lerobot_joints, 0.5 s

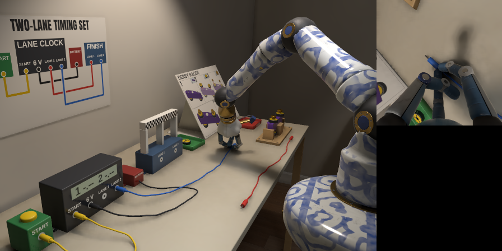R joints 47 57 22 85 110 -43 105, 518 -407 13, 3 -49 -87, -6 87 -49, 13, tips 0 27 99, 9 2 144, -8 1 144. Torso joints 509. Base. Camera 130 744 475, 43 -85 -30, -89 -45 1
{"j1.pos": 46.7, "j2.pos": 56.7, "j3.pos": 21.9, "j4.pos": 85.1, "j5.pos": 109.6, "j6.pos": -42.8, "j7.pos": 104.8, "grip.pos": 9, "thumb_x.pos": 0.0, "thumb_y.pos": 27.5, "thumb_z.pos": 99.4, "index_x.pos": 8.5, "index_y.pos": 1.8, "index_z.pos": 143.9, "middle_x.pos": -8.0, "middle_y.pos": 1.2, "middle_z.pos": 144.4, "t1.pos": 509.1, "forward.pos": 0.0, "left.pos": 0.0, "turn_left.pos": 0.0}

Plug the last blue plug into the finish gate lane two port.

{"j1.pos": 46.7, "j2.pos": 56.8, "j3.pos": 21.9, "j4.pos": 85.1, "j5.pos": 109.6, "j6.pos": -42.8, "j7.pos": 104.8, "grip.pos": 0, "thumb_x.pos": 0.0, "thumb_y.pos": 28.5, "thumb_z.pos": 101.2, "index_x.pos": 0.0, "index_y.pos": 2.1, "index_z.pos": 140.5, "middle_x.pos": 1.2, "middle_y.pos": -0.3, "middle_z.pos": 139.9, "t1.pos": 509.2, "forward.pos": 0.1, "left.pos": 0.0, "turn_left.pos": 0.0}
